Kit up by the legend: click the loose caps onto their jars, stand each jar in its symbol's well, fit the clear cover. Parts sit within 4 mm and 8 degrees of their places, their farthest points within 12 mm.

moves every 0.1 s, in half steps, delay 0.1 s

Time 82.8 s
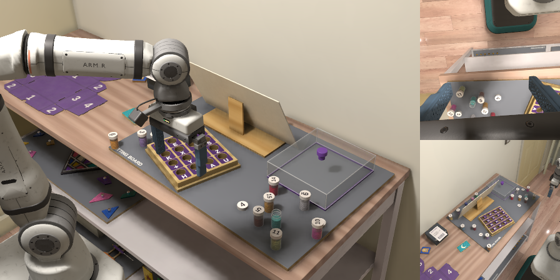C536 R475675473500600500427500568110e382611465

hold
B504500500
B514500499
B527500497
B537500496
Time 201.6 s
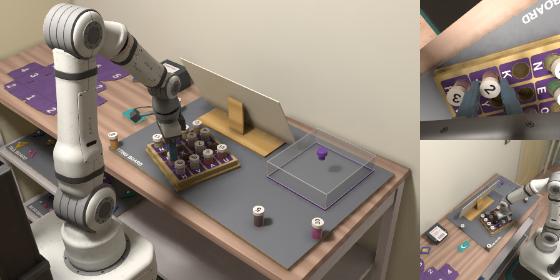C536 R461735559500600500471500596028e426611502

hold
R500500500500500500510
R500500500500500500508
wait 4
R500494500
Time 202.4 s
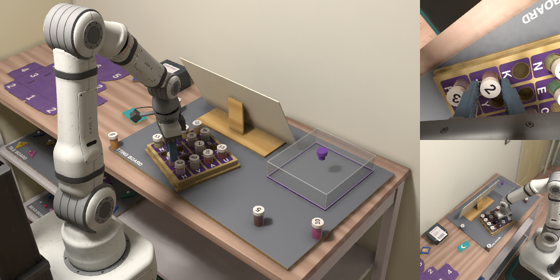C536 R461735559500600500471500596036e426611502

R502472498
R507452491
R531454467
R555470441
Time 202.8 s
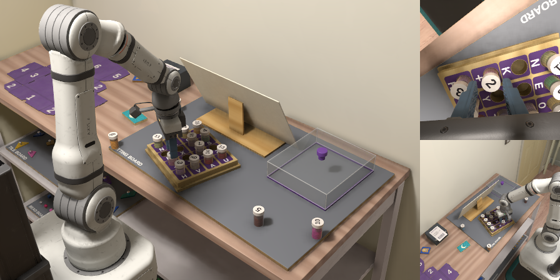C536 R462729558500600500470500596036e423610496

R569484425
R573490423
R573494423
R573496423
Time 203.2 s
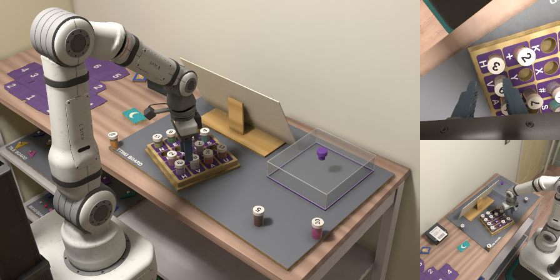C536 R479725541500600501471499596036e423610491

R573498423
R573500423
R575502423
R575504423
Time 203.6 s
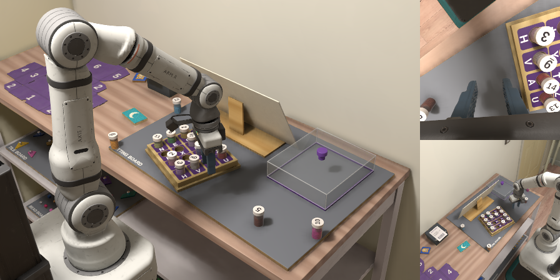C536 R492725527500600501471499596036e427610491

R573506423
R573508423
R573514423
R571520427
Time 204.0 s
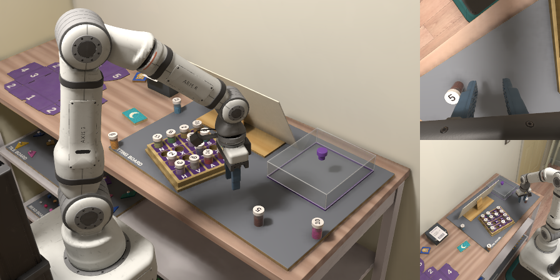C536 R509727509500600501471499596036e437612490

R559526440
R542530456
R522526478
R509516493
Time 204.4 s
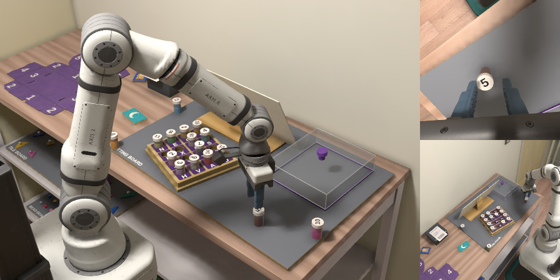C536 R518732500500600500471500596036e446614489

R500506500
hold
hold
hold
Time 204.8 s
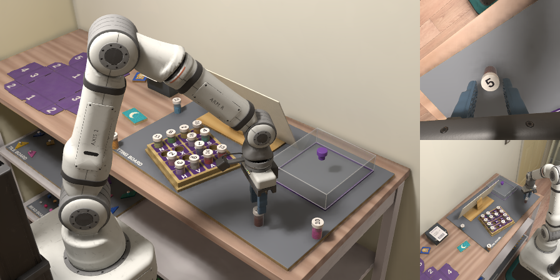C536 R518733499500600500471500596036e447614489

R502514500
R502526500
R502526502
R500518502
R500508500
